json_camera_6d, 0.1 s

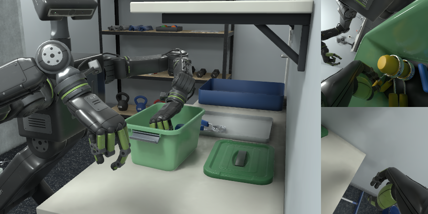R -105 106 682, 0 96 28, 90 13 -42, 24, tips 15 27 124, 23 66 126, 6 66 125, -10 40 66, -22 39 59. L 12 121 1080, 14 99 -9, 81 -6 59, 5, tips 16 -35 124, 25 -56 125, 8 -55 125, -10 -43 56, -22 -42 51. Base. Camera 487, 0 -96 -28
{"right": {"position": [-0.105, 0.106, 0.682], "rotation": [0.441, -0.251, 0.862, 0.898, 0.125, -0.423], "gripper": 0.024, "thumb": [0.015, 0.027, 0.124], "index": [0.023, 0.066, 0.126], "middle": [0.006, 0.066, 0.125], "ring": [-0.010, 0.040, 0.066], "little": [-0.022, 0.039, 0.059]}, "left": {"position": [0.012, 0.121, 1.080], "rotation": [-0.573, 0.157, 0.804, 0.807, -0.059, 0.587], "gripper": 0.005, "thumb": [0.016, -0.035, 0.124], "index": [0.025, -0.056, 0.125], "middle": [0.008, -0.055, 0.125], "ring": [-0.010, -0.043, 0.056], "little": [-0.022, -0.042, 0.051]}, "base": [0.000, 0.000, 0.000]}

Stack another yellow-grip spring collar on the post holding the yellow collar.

{"right": {"position": [-0.105, 0.106, 0.682], "rotation": [0.441, -0.250, 0.862, 0.898, 0.125, -0.423], "gripper": 0.025, "thumb": [0.015, 0.027, 0.124], "index": [0.023, 0.066, 0.126], "middle": [0.006, 0.067, 0.125], "ring": [-0.010, 0.040, 0.067], "little": [-0.021, 0.039, 0.059]}, "left": {"position": [0.013, 0.137, 1.085], "rotation": [-0.574, 0.157, 0.804, 0.807, -0.061, 0.588], "gripper": 0.000, "thumb": [0.019, -0.062, 0.112], "index": [0.021, -0.044, 0.120], "middle": [0.005, -0.042, 0.119], "ring": [-0.010, -0.043, 0.056], "little": [-0.021, -0.041, 0.051]}, "base": [0.000, 0.000, 0.000]}
